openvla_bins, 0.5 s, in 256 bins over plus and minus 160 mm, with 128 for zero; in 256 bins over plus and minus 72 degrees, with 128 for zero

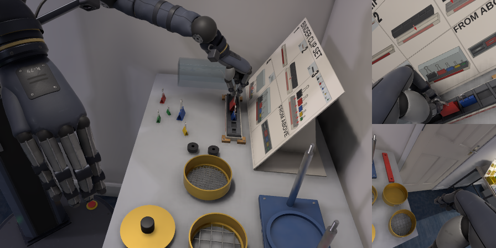R -145 46 422, -3 77 64, 61 52 -60, 96, tips 15 -12 123, 21 106 124, 4 106 125, -13 107 122, -28 104 102. L 155 -98 989, 1 78 63, -100 2 -2, 0, tips 15 -38 124, 17 -53 126, 6 -44 68, -10 -41 61, -22 -40 55. Base. Camera 1436, 3 -77 -64

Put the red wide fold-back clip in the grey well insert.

128 128 128 128 128 128 255 128 128 128 128 128 128 128 128 128 128 128 128 128 128 128 127 132 133 127 131 122 0 128 128 128 128 128 128 128 128 128 128 128 128 128 128 128 128 128 128
